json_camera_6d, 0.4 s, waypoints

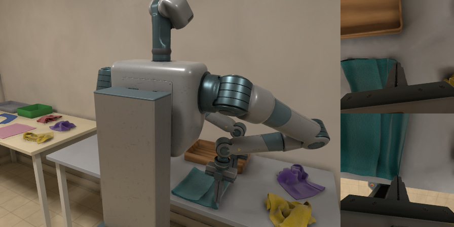R 215 388 1109, -4 95 30, 87 19 -46, 3. L 329 331 1306, -5 95 31, 90 18 -40, 3. Base. Camera 1532, 1 -96 -28
{"right": {"position": [0.215, 0.388, 1.109], "rotation": [0.499, -0.242, 0.832, 0.866, 0.188, -0.464], "gripper": 0.003}, "left": {"position": [0.329, 0.331, 1.306], "rotation": [0.439, -0.256, 0.862, 0.897, 0.175, -0.405], "gripper": 0.003}, "base": [0.000, 0.000, 0.000]}

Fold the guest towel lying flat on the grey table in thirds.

{"right": {"position": [0.194, 0.358, 1.114], "rotation": [0.499, -0.245, 0.832, 0.867, 0.133, -0.481], "gripper": 0.000}, "left": {"position": [0.308, 0.299, 1.311], "rotation": [0.438, -0.250, 0.864, 0.899, 0.128, -0.419], "gripper": 0.000}, "base": [0.000, 0.000, 0.000]}
